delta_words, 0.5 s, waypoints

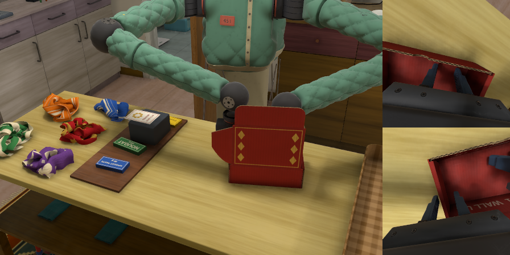R 107 755 1063, 1 100 0, 99 -1 -17, 37. L 261 791 1091, 0 99 15, 99 2 -16, 40. Base. Camera 825, -2 52 85, 100 4 0

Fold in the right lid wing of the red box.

R left 66 up 65 near 10 tipnear 2 cw 3 tipright 14 close 31 L left 1 down 34 away 3 tipaway 3 B500500500
